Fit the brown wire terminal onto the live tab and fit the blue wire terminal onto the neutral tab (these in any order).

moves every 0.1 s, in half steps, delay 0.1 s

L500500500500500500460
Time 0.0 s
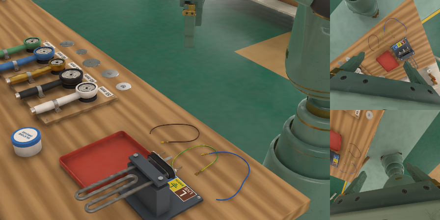C533 R531593574499600500520500598110e565545639 L515603485501600500480500402110e574565447

L503508501499508498460
L507522503500518496460e493514500
R503498501 L509538504501536490460e487528498
L512554504501554486500e483536499
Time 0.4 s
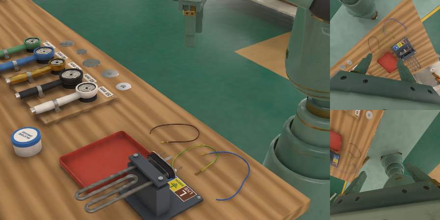C533 R531593574499600500520500598110e565545639 L516606485503600499471500404055e574566447

L513566506503574482500e482530501
L516574507507588481500
L518574506511594484500
L516572504516598488500
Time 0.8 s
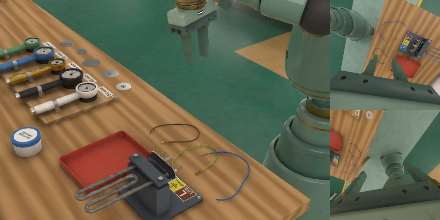C533 R531593575499600500520500598110e565545639 L519621486516599498425510435040e570573447

L516570504518600491500
L518570503520600497500
L516568500518600503500
L515568498518600506500
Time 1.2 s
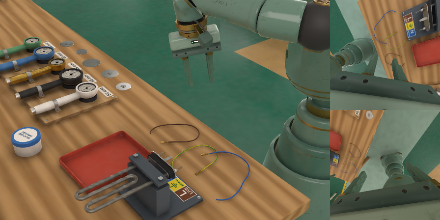C533 R531593575499600500520500598110e565545639 L523636487519598498402519504040e570580446

L515570498517600508500
L514574496516600511500
L513578494513598513500
L510584494509596515500
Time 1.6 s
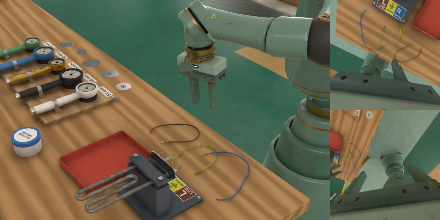C533 R531593575499600500520500598110e565545639 L525652486512599498430510570040e574586443

L508590493508588516500
L506598494507574515500
L504594495503550510500e492508502
L502582499e479502508
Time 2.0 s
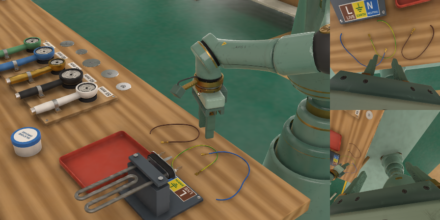C533 R531593574499600500520500598110e565545639 L527672485502600500481501598040e578590442

L500558500
L501540502501500502500
L500522500
L500508500
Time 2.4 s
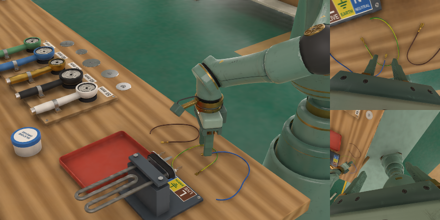C533 R531593575499600500520500598110e565545639 L527684485500600500486500599040e574591444

hold
hold
hold
L500498500500500500472
L503500501
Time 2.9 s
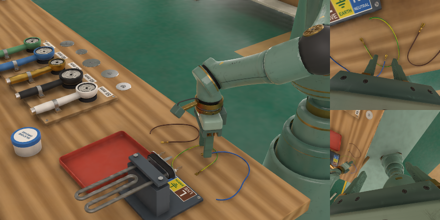C533 R531593574499600500520500598110e565545639 L527684485500600500486500599037e573591444

L505504501
L508508502
L509508504500498500500
L509508504
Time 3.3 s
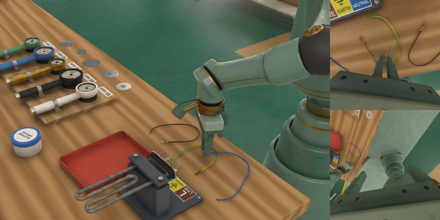C533 R531593574499600500520500598110e565545639 L528686485500600500486500599012e573591444

L508508502
L507508503
L507508503
L507510503
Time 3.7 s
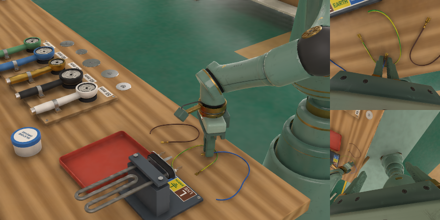C533 R531593574499600500520500598110e565545639 L530687486500600500485500599012e573592444

L505510501
L500500500
hold
hold
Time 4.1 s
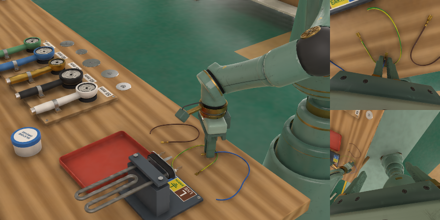C533 R531593575499600500520500598110e565545639 L530688486500600500485500599012e573592444

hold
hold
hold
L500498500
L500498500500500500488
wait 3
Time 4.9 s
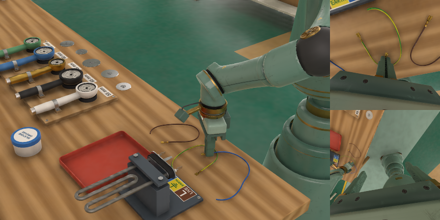C533 R531593575499600500520500598110e565545639 L530688486500600500485500599003e573592444

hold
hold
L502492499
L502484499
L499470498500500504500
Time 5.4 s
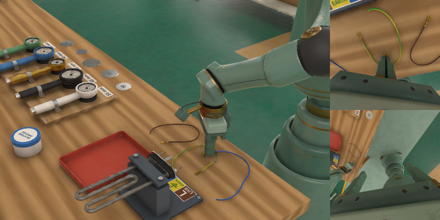C533 R531593574499600500520500598110e565545639 L530687486500600500485500599003e573592444

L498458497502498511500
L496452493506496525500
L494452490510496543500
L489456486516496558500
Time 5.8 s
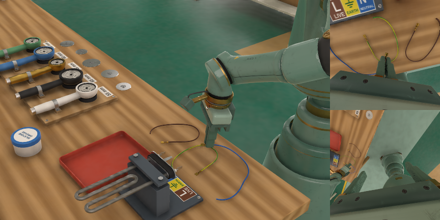C533 R531593575499600500520500598110e565545639 L529678485487599503484495599004e581591441

L485462483521500565500
L482466483525506564500e624508488
L482470483532510560500
L482476483540514551500
